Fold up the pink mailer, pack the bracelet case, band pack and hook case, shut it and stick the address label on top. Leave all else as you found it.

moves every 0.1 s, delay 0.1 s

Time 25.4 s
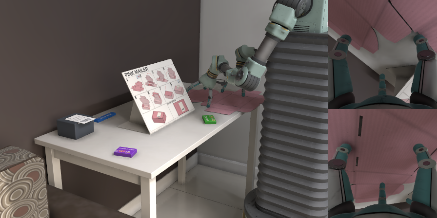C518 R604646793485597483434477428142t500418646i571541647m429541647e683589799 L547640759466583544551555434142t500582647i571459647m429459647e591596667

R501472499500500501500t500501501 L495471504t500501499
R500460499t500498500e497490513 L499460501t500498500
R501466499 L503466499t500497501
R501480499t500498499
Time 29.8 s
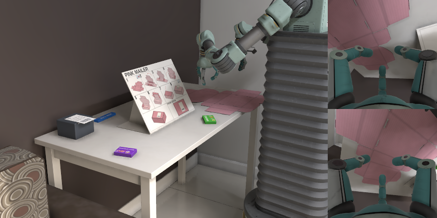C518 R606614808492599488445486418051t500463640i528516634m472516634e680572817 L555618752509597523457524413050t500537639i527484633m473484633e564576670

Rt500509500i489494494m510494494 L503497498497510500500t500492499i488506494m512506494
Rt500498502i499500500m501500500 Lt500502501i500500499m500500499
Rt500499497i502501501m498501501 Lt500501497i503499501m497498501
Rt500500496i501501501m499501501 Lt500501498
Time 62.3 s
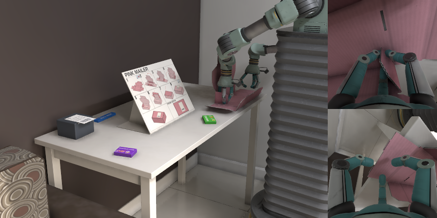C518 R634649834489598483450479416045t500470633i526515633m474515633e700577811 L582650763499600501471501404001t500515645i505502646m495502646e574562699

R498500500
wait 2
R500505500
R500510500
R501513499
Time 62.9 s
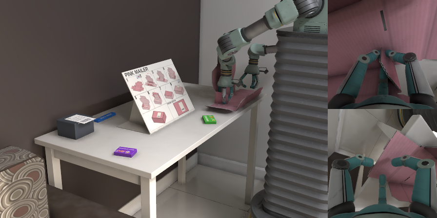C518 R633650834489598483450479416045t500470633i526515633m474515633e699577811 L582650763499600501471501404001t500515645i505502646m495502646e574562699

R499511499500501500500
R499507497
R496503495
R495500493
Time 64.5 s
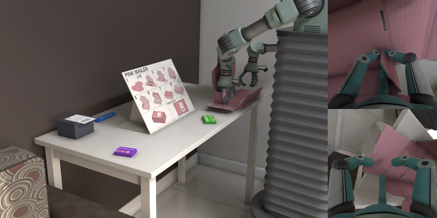C518 R631645830488598483449479417044t500470633i526515633m474515633e700577810 L582650763499600501471501404001t500515645i505502646m495502646e574562699

R491484487
R492488487
R493490489
R495494493
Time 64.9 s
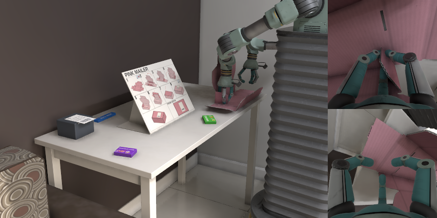C518 R628639826489598483449479417044t500470633i526515633m474515633e700576811 L582650763499600501471501404001t500515645i505502646m495502646e574562699

hold
hold
hold
R502497505
R505497510
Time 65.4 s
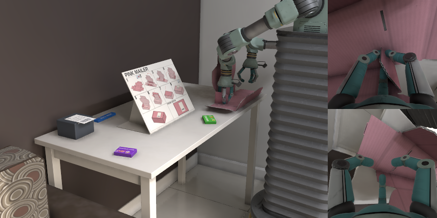C518 R627638824489598483449479417044t500470633i526515633m474515633e700576811 L582650763499600501471501404001t500515645i505502646m495502646e574562699

R509503515
R509513516
R509523515
R508529515
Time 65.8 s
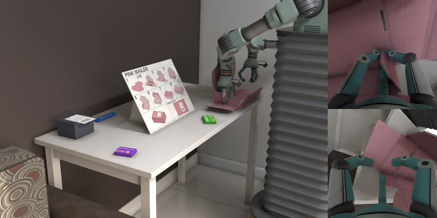C518 R630639828489598483449479417044t500470633i526515633m474515633e701575812 L582650763499600501471501404001t500515645i505502646m495502646e574562699

R507531513
R507529511
R504524507
R502519504
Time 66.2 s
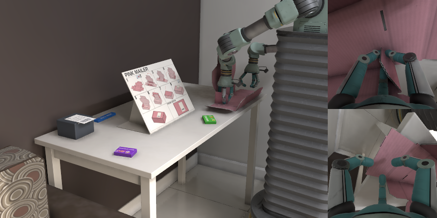C518 R633649833489598482449479417044t500470633i526515633m474515633e699577810 L582650763499600501471500404001t500515645i505502646m495502646e574562699

R498511499
R495505494
R494501491
R495500491
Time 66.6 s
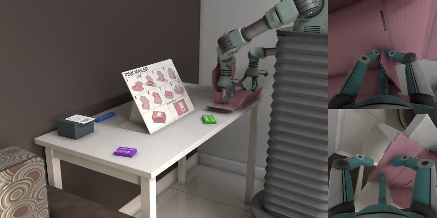C518 R633654833489598482449479417044t500470633i526515633m474515633e697578809 L582650763499600501471500404001t500515645i505502646m495502646e574562699

R497498495
R498497497
R498494499
R498491499
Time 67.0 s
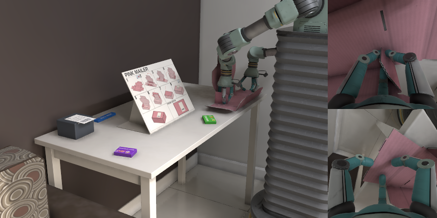C518 R632654831489598483449479417045t500470633i526515633m474515633e697579808 L582650763499600501471500404001t500515645i505502646m495502646e574562699

R498487499t500500499
R498485498
R498482497
R498479496
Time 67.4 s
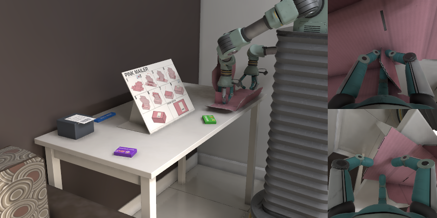C518 R631650831488598483449479417045t500470632i526515633m474515633e699578809 L582650763499600501471501404001t500515645i505502646m495502646e574562699

R496478494
R494479490
R492481488
R491484487
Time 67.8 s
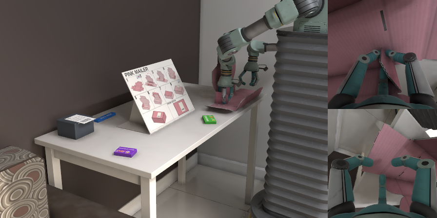C518 R630643829489598483449479416045t500470632i526515633m474515633e700576811 L582650763499600501471500404001t500515645i505502646m495502646e574562699

R492487488
R492491489
R495494492
hold
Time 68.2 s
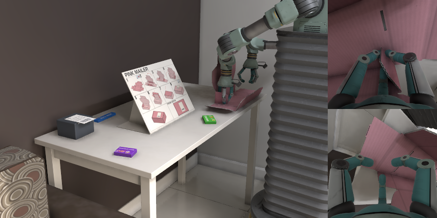C518 R628639825489598483449479417045t500470632i526515633m474515633e700575812 L582650763499600501471500404001t500515645i505502646m495502646e574562699

hold
hold
R503499507e500501500
R508500515
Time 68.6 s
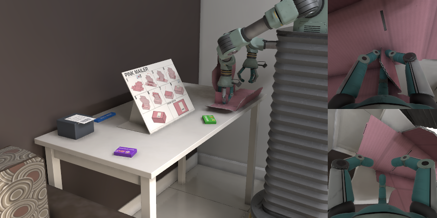C518 R627638824489598483449479417045t500470632i526515633m474515633e700575812 L582650763499600501471500404001t500515645i505502646m495502646e574562699

R513511522
R514525523
R511535517
R505537509
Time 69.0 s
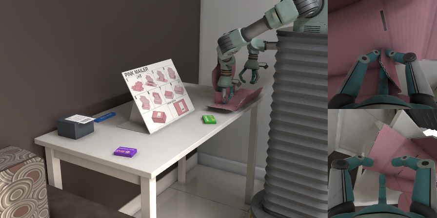C518 R632643831489598482449479417045t500470632i526515633m474515633e701576812 L582650763499600501471500404001t500515645i505502646m495502646e574562699

R502532502
R499524499
R497514496
R495505494
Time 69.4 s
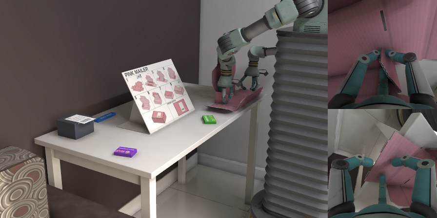C518 R633653832489598482449479417045t500470632i526515633m474515633e698579808 L582650763499600501471501404001t500515645i505502646m495502646e574562699

R495501492
R495499493
Rt500501500
R496497496t500502500
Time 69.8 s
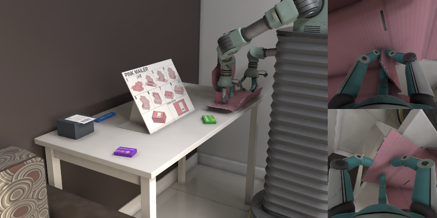C518 R632654830489598483449479417046t500468633i526515633m474515633e698580807 L582650763499600501471500404001t500515645i505502646m495502646e574562699

R497494496t500503500
R497491496t500504500
R497487496t500505499
R497484495t500506498
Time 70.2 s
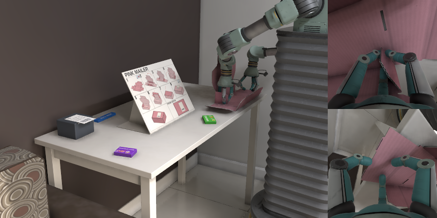C518 R631652830489598483449480417047t500467634i526515633m474515633e698579808 L582650763499600501471500404001t500515645i505502645m495502646e574562699

R495481494t500507498
R494479492t500507497
R492478489499499500500t500507497
R491479486t500507497
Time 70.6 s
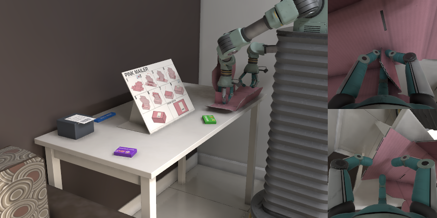C518 R631646829489598483449480416046t500468633i526515633m474515633e700578809 L582650763499600501471500404001t500515645i505502645m495502646e574562699

R490481484
R489484483499500500500t500507498
R490488484
R491491485
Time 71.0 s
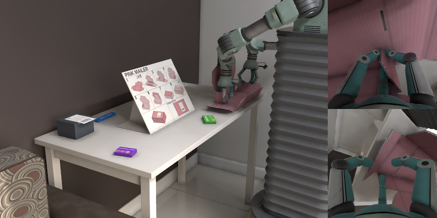C518 R628640825489598483449480416043t500472631i526515633m474515633e700576811 L582650763499600501471500404001t500515645i505502645m495502646e574562699

R493495489t500503500
Rt500501501
Rt500499502
hold
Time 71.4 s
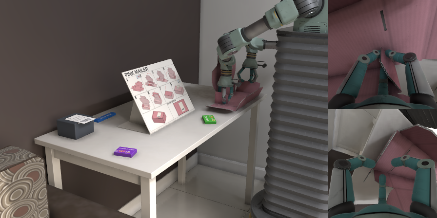C518 R627638822489598483449480416042t500474631i526515633m474515633e699576811 L582650763499600501471500404001t500515645i505502645m495502646e574562699

Rt500498502
Rt500498502
R498497501t500498502
R498491509
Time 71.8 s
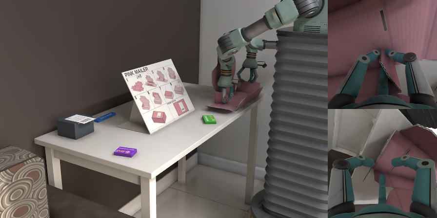C518 R627638822489598483449480416044t500471632i526515633m474515633e699576811 L582650763499600501471500404001t500515645i505502645m495502646e574562699

R495482518t500499501
R490475526
R488475525t500500499
R491483517
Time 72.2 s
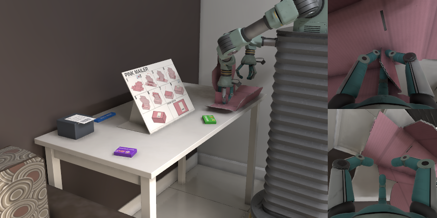C518 R625632828489598482449479416045t500470634i526515633m474515633e697573813 L582650763499600501471500404001t500515645i505502645m495502646e574562699

hold
hold
hold
Rt500499501i501501501m499500501
Rt500489509i510506509m491505509
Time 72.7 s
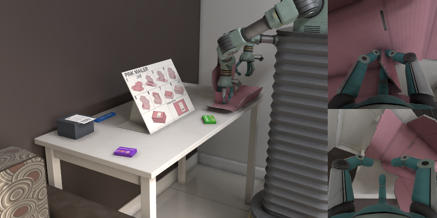C518 R623629831489598482449479416045t500470633i526515633m474515633e695570815 L582650763499600501471500404001t500515645i505502645m495502646e574562699

Rt500471515i526515515m474515515
Rt500461513i534519513m467519513
Rt500466505i530517505m470517505
Rt500477499i521512499m479512499
